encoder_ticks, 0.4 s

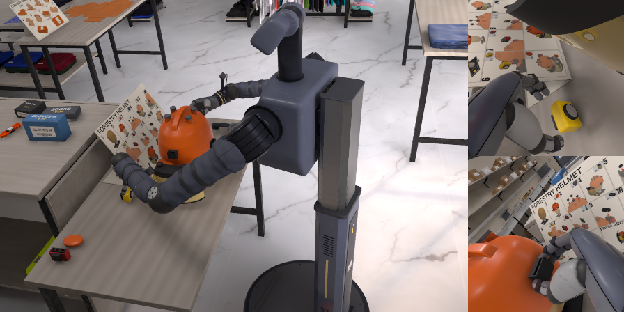R joints 36 47 -46 77 144 -50 -11, 563 -163 224, -27 95 -17, 96 27 1, 29, tips 15 23 124, 22 68 125, 5 68 125, -10 43 56, -22 42 51. L joints 49 28 -53 64 64 -46 -49, 685 179 70, 30 15 -94, -46 89 -1, 68, tips 15 -5 124, 24 -88 125, 6 -88 125, -10 -40 66, -21 -39 60. Torso joints 737. Base. Camera -478 1104 1163, 46 -67 -58, -86 -51 -9
2458,2584,1529,2922,3689,1480,1928,29,15,23,124,22,68,125,5,68,125,-10,43,56,-22,42,51,2606,2366,1449,2775,2776,1522,1492,68,15,-5,124,24,-88,125,6,-88,125,-10,-40,66,-21,-39,60,737,0,0,2048

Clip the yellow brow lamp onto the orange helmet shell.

2459,2584,1529,2919,3689,1479,1930,14,22,68,104,20,41,114,5,47,116,-11,43,56,-22,42,51,2596,2343,1450,2722,2790,1551,1447,68,15,-5,124,24,-88,125,6,-88,125,-10,-40,66,-21,-39,60,737,0,0,2048
